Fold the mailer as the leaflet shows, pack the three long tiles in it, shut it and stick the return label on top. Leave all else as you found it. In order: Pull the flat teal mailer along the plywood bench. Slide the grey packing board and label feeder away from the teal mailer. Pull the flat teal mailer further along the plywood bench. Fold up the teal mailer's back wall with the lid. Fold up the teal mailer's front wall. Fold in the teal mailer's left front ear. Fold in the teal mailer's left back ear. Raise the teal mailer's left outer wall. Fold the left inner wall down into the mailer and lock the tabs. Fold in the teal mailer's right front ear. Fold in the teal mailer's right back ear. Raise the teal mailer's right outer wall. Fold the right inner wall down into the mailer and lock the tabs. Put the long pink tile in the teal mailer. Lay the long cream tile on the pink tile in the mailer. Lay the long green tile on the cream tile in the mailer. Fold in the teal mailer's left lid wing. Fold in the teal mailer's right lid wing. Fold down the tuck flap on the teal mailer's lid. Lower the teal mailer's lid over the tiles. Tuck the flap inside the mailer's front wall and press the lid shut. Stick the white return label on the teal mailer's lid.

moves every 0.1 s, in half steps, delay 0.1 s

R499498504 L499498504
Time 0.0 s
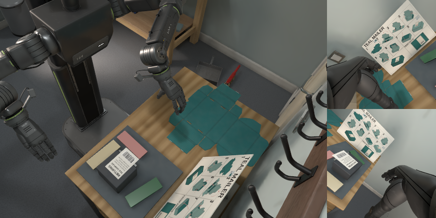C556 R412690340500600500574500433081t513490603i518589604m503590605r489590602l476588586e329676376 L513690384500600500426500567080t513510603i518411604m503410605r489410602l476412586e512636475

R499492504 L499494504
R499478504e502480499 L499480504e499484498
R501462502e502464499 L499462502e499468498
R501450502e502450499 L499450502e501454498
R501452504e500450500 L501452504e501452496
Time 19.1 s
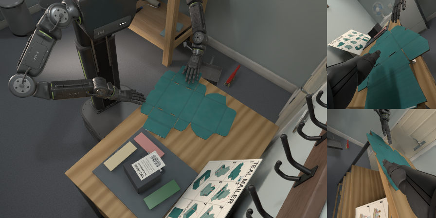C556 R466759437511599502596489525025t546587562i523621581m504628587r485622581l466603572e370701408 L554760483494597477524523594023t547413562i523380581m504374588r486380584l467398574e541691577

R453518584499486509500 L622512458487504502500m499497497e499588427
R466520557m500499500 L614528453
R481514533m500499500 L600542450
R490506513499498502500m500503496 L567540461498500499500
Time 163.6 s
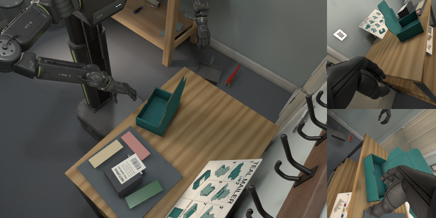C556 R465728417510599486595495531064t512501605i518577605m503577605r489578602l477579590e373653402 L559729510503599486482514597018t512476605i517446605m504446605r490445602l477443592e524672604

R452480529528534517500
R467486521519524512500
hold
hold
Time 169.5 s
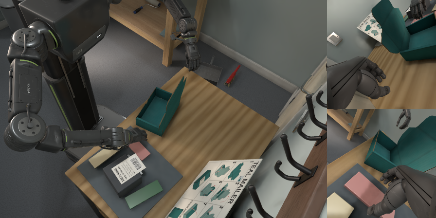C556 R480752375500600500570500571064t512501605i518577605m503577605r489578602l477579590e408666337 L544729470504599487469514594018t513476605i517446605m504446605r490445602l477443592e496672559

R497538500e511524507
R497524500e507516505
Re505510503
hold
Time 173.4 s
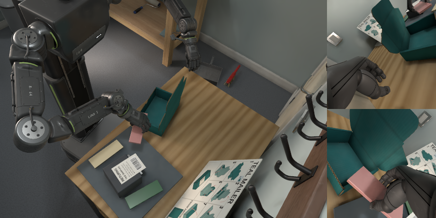C556 R487735391499600500598501482043t513510605i518567606m504566606r490566602l477561592e415672340 L543729470504599487469514594018t513476605i517446605m504446605r490445602l477443592e496672559

R567510632499536498500e664524586
R570512636500532500500e669504605
R572518635500526500500e665480618
R573520624499518498500e646464621
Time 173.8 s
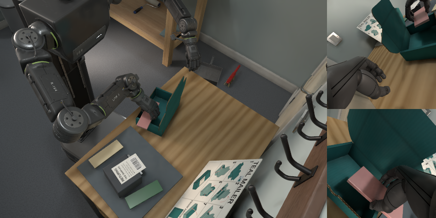C556 R499738411499600500594501465043t513510605i518567606m504566606r490566602l477561592e440674355 L544729470504599487469514594018t513476605i517446605m504446605r490445602l477443592e496672559

R554516588499512498500e602470595
R531508550e557482560
Re522490523
R501498504502500499500
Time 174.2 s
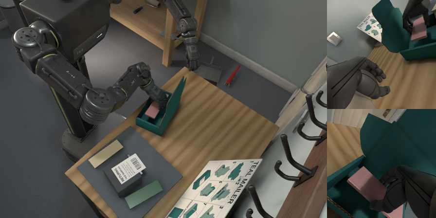C556 R506740422500600500592500460043t513510605i518567606m504566606r490566602l477561592e453670366 L544729471504599487469514594018t513476605i517446605m504446605r490445602l477443592e496672559

hold
hold
R500522497
R501544494500498500500
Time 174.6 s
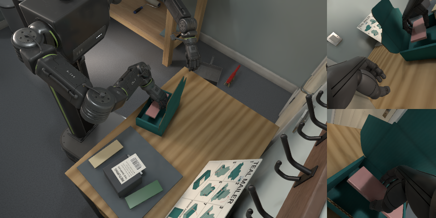C556 R506740422500600500592500460043t513510605i518567606m504566606r490566602l477561592e453671367 L544729470504599487469514594018t513476605i517446605m504446605r490445602l477443592e496672559

R501564492
R501570492500498500500e496534511
R501566494
R499558496
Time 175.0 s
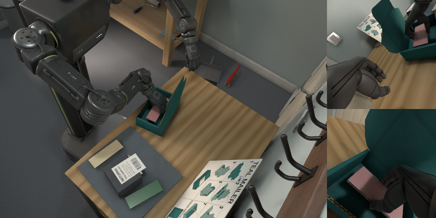C556 R507751421500600500592500461043t513510605i518567606m504566606r490566602l477561592e452676368 L544729470504599487469514594018t513476605i517446605m504446605r490445602l477443592e496672559

R499546498
R497536500t501539487i499477494m500488497r500494499
R497522500t500514498i500492499m500496499r500498500
Rt500499500i500501500m500501500r500501500l500501500
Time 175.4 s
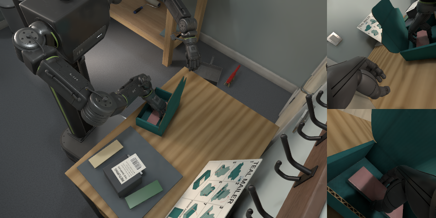C556 R507758421500600500592500461044t513510605i518567606m504567606r489566602l477561592e452680370 L544729470504599487469514594018t513476605i517446605m504446605r490445602l477443592e496672559

Rt500499500l500502500
Rt500499500i500502500m500502500r500502500l500503500
Rt500499500i500502500m500503500r500503500l500503500
Rt500496499i500506500m500506500r500506500l500507500
Rt500492499i500510500m500510500r500510500l500510500
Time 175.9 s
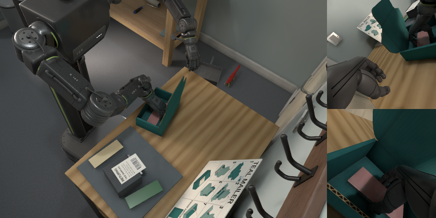C556 R507758421500600500592500461051t513506605i518569606m504570606r489569602l477564592e451680370 L544729470504599487469514594018t513476605i517446605m504446605r490445602l477443592e496672559

Rt500494500i500509500m500509500r500509500l500510500
Rt500498500i500504500r500504500
Ri500499500r500499500
Rt500502500i500497500m500499500l500502499
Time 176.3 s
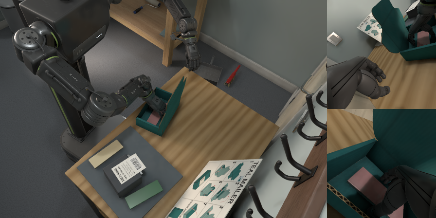C556 R507758421500600500592500461064t512501604i518577606m504579606r489577602l477576592e451680370 L544729470504599487469514594018t513476605i517446605m504446605r490445602l477443592e496672559

Rm500497500
Rt500501501
Rm500498500
Rt500501500
hold
R497492500
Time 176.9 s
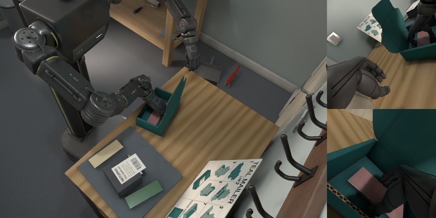C556 R507758421500600500592500461061t512503605i518576606m504576606r489576602l478575592e451680370 L544729470504599487469514594018t513476605i517446605m504446605r490445602l477443592e496672559

R494454502
R490410500e505448478
R474386485500502500500e497426458
R458386462e491398448
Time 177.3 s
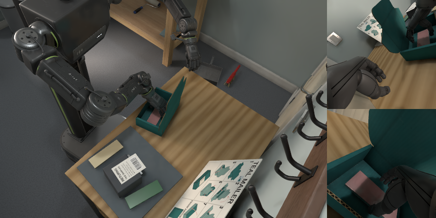C556 R506748421500600500592500461060t512503604i518576606m504576606r489576602l478575592e452675367 L544729470504599487469514594018t513476605i517446605m504446605r490445602l477443592e496672559

R442412429500506500500e474386433
R430440399500508500500t500498500i500502500m500501500r500502500l499504498e451400424
R427464379500512500500e426426416
R423476369498512501500e405448413
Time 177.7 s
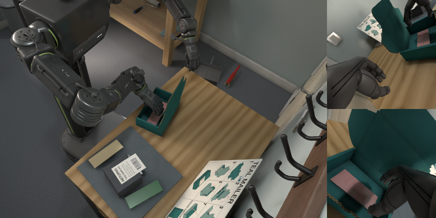C556 R497737408501600500591499458063t512502604i518577606m504577606r489577602l477575592e445660356 L544729470504599487469514594018t513476605i517446605m504446605r490445602l477443592e496672559

R421482369500514503500e390460414
R413484372500516503500e381468422
R402488384501522502500e372480429
R390490394500526500500e368488440
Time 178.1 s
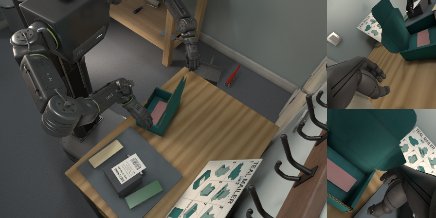C556 R485734388501600500587500451063t512501604i518578606m504577606r489578602l477576591e428654343 L544729470504599487469514594018t513476605i517446605m504446605r490445602l477443592e496672559

R379494403500528500500e360494449
R374496409498530501500e355498459
R372500414498530501500e340508469
R376510418498530501500e327528482
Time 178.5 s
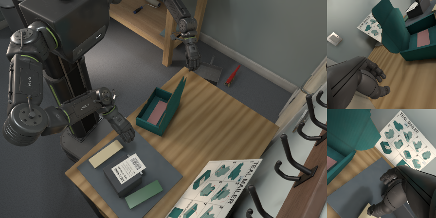C556 R466733374501600500578499438063t512501604i518578606m504577606r489578602l477576591e405654336 L544729470504599487469514594018t513476605i517446605m504446605r490445602l477443592e496672559

R397544434500524500500e358552497
R425576453498518501500e406566505
R456572472
R479548487
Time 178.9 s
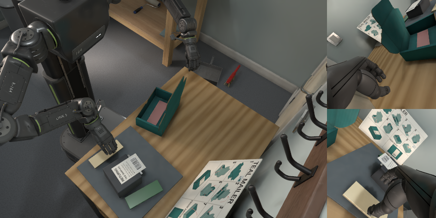C556 R453742365500600500571500430063t512501604i518578606m504577606r489578602l477576591e387662336 L543729470504599487469514594018t513476605i517446605m504446605r490445602l477443592e496672558

R491520495500502500500
hold
hold
hold
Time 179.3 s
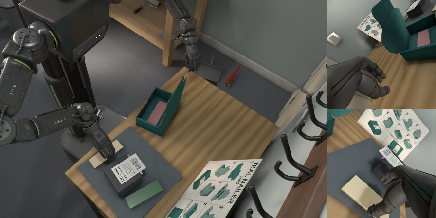C556 R452744364500600500571500429064t512501604i518578606m504577606r489578602l477576591e386664336 L544729470504599487469514594018t513476605i517446605m504446605r490445602l477443592e496672559

R498522501
R498546501500502500500
R498560501e518538506
R498560501
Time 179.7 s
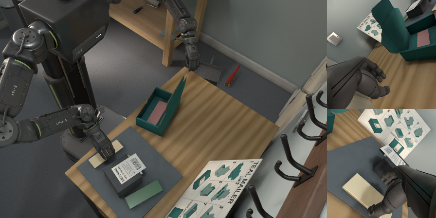C556 R452749364500600500570500429064t512501604i518578606m504577606r489578602l477576591e388666336 L544729470504599487469514594018t513476605i517446605m504446605r490445602l477443592e496672558

R496548501
R496538501
hold
hold
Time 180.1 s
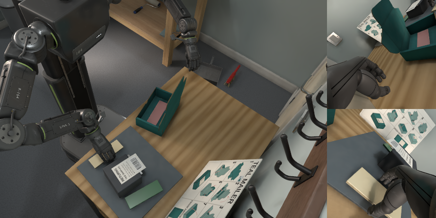C556 R452756364500600500570500428064t512501604i518578606m504577606r489578602l477576591e389671337 L543729470504599487469514594018t513476605i517446605m504446605r490445602l477443592e496672558

hold
Rt500503500i500499500m500497500r500498500l500497500
R498500501t500508500i500493500m500492500r500492500l500492500
Rt500512500i500490500m500488500r500489500l499489500
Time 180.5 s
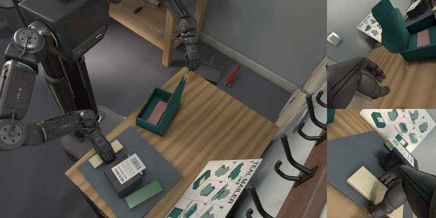C556 R452757364500600500570500429059t512504605i518576606m503575606r489575602l478571593e390671337 L543729470504599487469514594018t513476605i517446605m504446605r490445602l477443592e496672558

Rt500512500i500490500m500488500r500489500l499492499
Rt500511500i500489500m500488500r500488500l499493499
Rt501508499i499497499m500498499r500499499l500502500
Rt502528494i499488498m500494498r500496499
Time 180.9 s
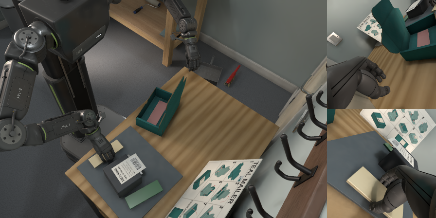C556 R452756364500600500570499429046t513509605i518567606m503567606r489566603l477562592e390671337 L544729470504599487469514594018t513476605i517446605m504446605r490445602l477443592e496672558

Rt504545483i499480495m500490496r501494499
Rt504548480i500475494m500486496r501493499
Rt504548479i500472493m501483496l500499500
Rl500497500
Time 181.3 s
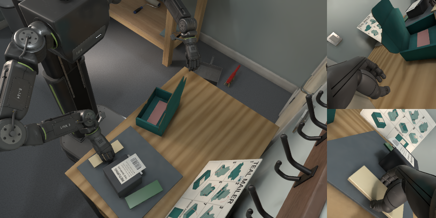C556 R452757364500600500570500429044t514512605i518569605m503568605r489568602l477566592e390671337 L543729470504599487469514594018t513476605i517446605m504446605r490445602l477443592e496672558

Rt504547478
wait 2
R498488501
R498472501
R500436500
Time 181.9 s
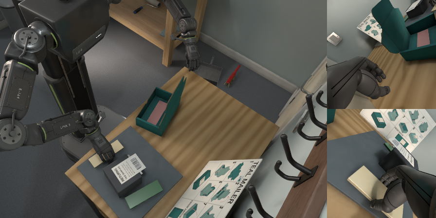C556 R452756364500600500570500429043t514513605i518569605m504568605r490568602l477563592e389670337 L544729470504599487469514594018t513476605i517446605m504446605r490445602l477443592e496672558

R501404502
R517386512500494500500e481452492
R540388524500488500500e511456491
R570416541500480500500e558470491
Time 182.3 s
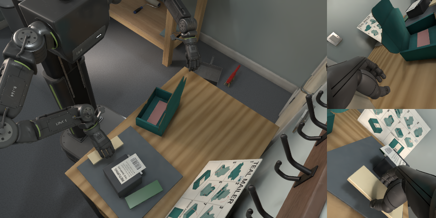C556 R453742365500600500571500429043t514513605i518569605m504568605r490568602l477563592e386664336 L543729470504599487469514594018t513476605i517446605m504446605r490445602l477443592e496672558

R594448552500472500500t503547478e598486500
R610474562500468500500e620496505
R616488568500468500500e628500511
R612494579500470500500e631506521
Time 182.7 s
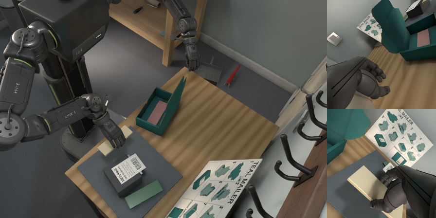C556 R467734373500600500580500440043t514513605i518569605m504568605r490568602l477563592e402662336 L544729470504599487469514594018t513476605i517446605m504446605r490445602l477443592e496672558

R605498590499472498500e633512533
R594502602499478498500e631518543
R581506612500482497500e630518554
R572508619502486499500e634502566
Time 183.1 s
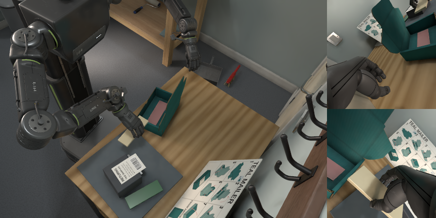C556 R484734386500600499588500452043t514513605i518569605m504568606r490568602l477563592e422665342 L544729470504599487469514594018t513476605i517446605m504446605r490445602l477443592e496672559

R566510622502488499500e641478581
R563512621500490500500e641462593
R565512620499492498500e628476602
R568516618499494498500t502547478e608502606
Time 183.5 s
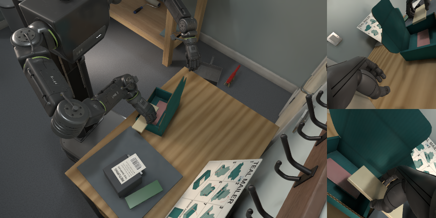C556 R495737405500600500591500458043t514513605i518569605m504568606r490568602l477563592e444661355 L544729470504599487469514594018t513476605i517446605m504446605r490445602l477443592e496672559

R566520609502494499500e585520601
R548516580502496499500
R527508545
hold
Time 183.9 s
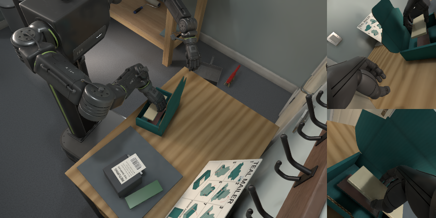C556 R505740421500600500592500460043t512513605i519569605m504569606r490568602l477563592e455664367 L544729471504599487469514594018t513476605i517446605m504446605r490445602l477443592e496672559

hold
hold
hold
R502528496
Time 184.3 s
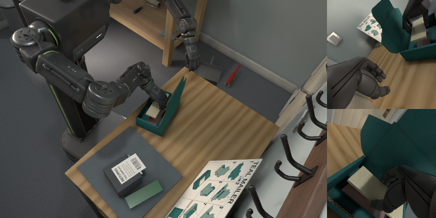C556 R506740422500600500592500460043t512513605i519569605m504569606r490568602l477563592e455664368 L544729470504599487469514594018t513476605i517446605m504446605r490445602l477443592e496672559

R504558492
R504576492500502500500e500548516
R502574493e500548518
R499560496e500538516
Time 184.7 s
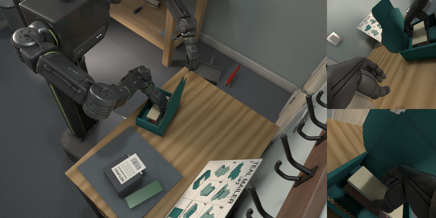C556 R507748421500600500592500460043t512513604i519569605m504569606r490569602l477563592e455670370 L544729470504599487469514594018t513476605i517446605m504446605r490445602l477443592e496672559

R497548497t502538487i499478496m500486497r500494499e499528511
R497530500t500514498i500492499m500495499r500498500
Rt500499500i500501500m500501500r500501500l500501500
Rt500499500r500501500l500502500
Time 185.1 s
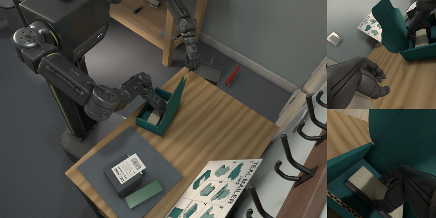C556 R507756421500600500591500459045t512511605i519569605m504569606r490569602l477563592e455674371 L544729470504599487469514594018t513476605i517446605m504446605r490445602l477443592e496672559

Rt500499499i500502500m500502500r500502500l500503500
Rt500499499i500502500m500502500r500503500l500503500
Rt500496499i500506500m500506500r500506500l500506500
Rt501489500i500511500m500510500r500510500l500508500
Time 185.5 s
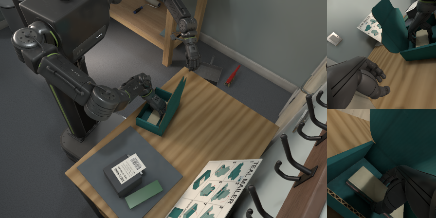C556 R507756421500600500591500459050t512509604i519572605m504571606r489572602l477567592e455674371 L544729470504599487469514594018t513476605i517446605m504446605r490445602l477443592e496672559

Rt501492501i499508500m500507500r500507500l500507500
Rt501496501i499502500m500502500r500503500l500504499
Rt500501500i499497499m500498499r500498500l500503499
Rt500502500i500496500m500496500r500497500
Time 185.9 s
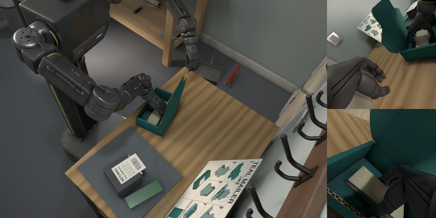C556 R507756421500600500591500459066t513501605i518580606m504579606r489579602l477574592e455674371 L544729470504599487469514594018t513476605i517446605m504446605r490445602l477443592e496672559

Rt500502500i500497500
Rl499503499
hold
hold
R494456502
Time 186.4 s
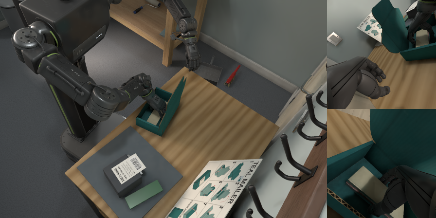C556 R507756421500600500591500459060t513503605i518576605m504575606r489577602l477576591e455674371 L544729470504599487469514594018t513476605i517446605m504446605r490445602l477443592e496672559

R488416502
R473392483e489430458
R457396460e475418441
R442418429500504500500e461408431
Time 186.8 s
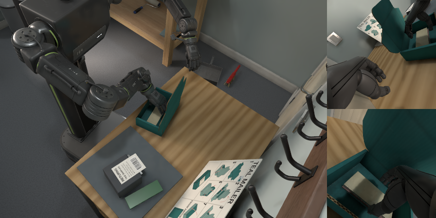C556 R504743419500600500591500459060t513503605i518576605m504575606r489577602l477576591e454665366 L544729470504599487469514594018t513476605i517446605m504446605r490445602l477443592e496672559

R434438404500510500500r500499500l500501500e444416422
R430454387500514500500t500506500i500497500m500498499e430430421
R432462380500516500500t500501500i500499500m500500499
R436468374500518503500
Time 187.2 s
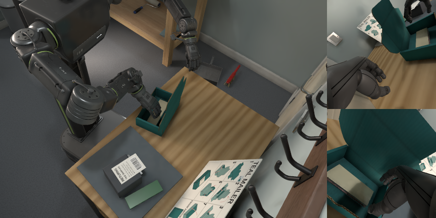C556 R495734403501600500589499454056t513506605i518574605m504574605r490576602l477577591e444654354 L544729470504599487469514594018t513476605i517446605m504446605r490445602l477443592e496672559

R443472371500522503500
R465478366500526503500e405470441
R488486362500528500500e415474453
R508492362500530500500e435478468
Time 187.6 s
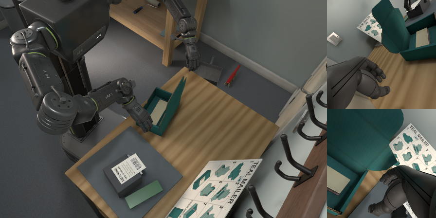C556 R488731383500600500583500444058t513504605i518575605m504575605r490576602l477577591e428649344 L543729470504599487469514594018t513476605i517446605m504446605r490445602l477443592e496672559

R522498360500532500500
R528498361500534500500e460508483
R532500360497534500500e463518484
R532500360497534500500e475520489
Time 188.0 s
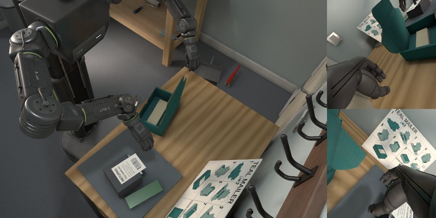C556 R492730362500600501572500430058t513504605i518575605m504575605r490576602l477577591e421649340 L544729470504599487469514594018t513476605i517446605m504446605r490445602l477443592e496672559

R529502359499534498500e488516495
R527506359499532498500e496512498
R522512363499528498500e503516500
R514520375e503516500
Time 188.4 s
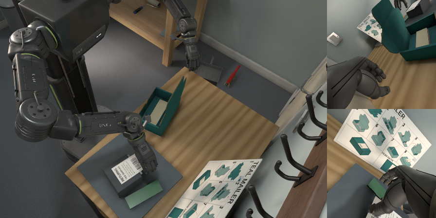C556 R497731340500600500559500419058t513504605i518575605m504575605r490576602l477577591e419651339 L544729470504599487469514594018t513476605i517446605m504446605r490445602l477443592e496672559

R505524390499512498500
R499526413
R495522434
R495516460
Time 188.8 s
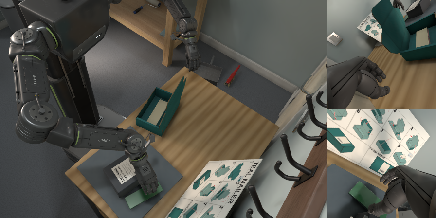C556 R498735325500600500555500416058t513504605i518575605m504575605r490576602l477577591e418654339 L544729470504599487469514594018t513476605i517446605m504446605r490445602l477443592e496672559

hold
hold
hold
hold
R498524501
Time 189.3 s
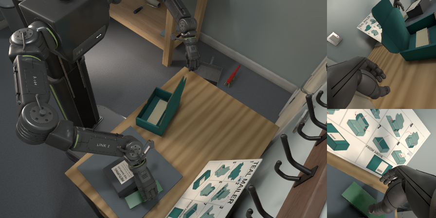C556 R498736322501600500555500416058t513504605i518575605m504575605r490576602l477577591e418654339 L544729470504599487469514594018t513476605i517446605m504446605r490445602l477443592e496672559

R498550501
R498574501500502500500
R498580501e528544516
R498576501
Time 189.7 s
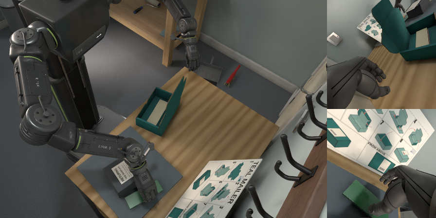C556 R498744322500600500554500416058t513504605i518575605m504575605r490576602l477577591e421660340 L544729470504599487469514594018t513476605i517446605m504446605r490445602l477443592e496672559

R497568503
R497554503
R496542501
R497526500
